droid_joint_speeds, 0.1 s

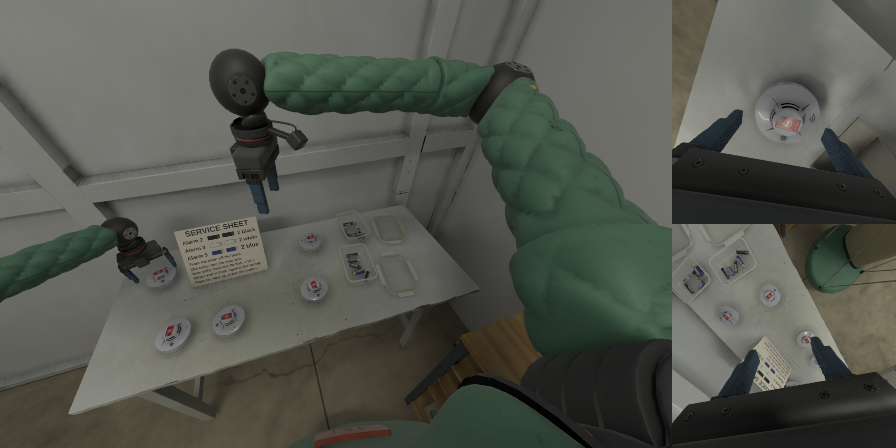R joints 102 32 -85 123 104 -94 22, 569 0 472, 0 0 -100, -94 35 0, 72. L joints 70 57 -89 86 79 -73 -130, 816 472 59, 0 0 -100, 35 -94 0, 110. Torso joints 753. Base. Head -17 42. Camera 145 -21 758, 70 -22 -68, -29 -96 1

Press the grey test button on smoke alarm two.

[0.00, 0.00, 0.00, 0.00, 0.00, 0.00, 0.00, 0.34, -0.06, 0.28, 0.02, 0.27, -0.01, 0.01, 0.06, 0.00, 0.000, 0.000, 0.000, 0.00, 0.00, 0.00]
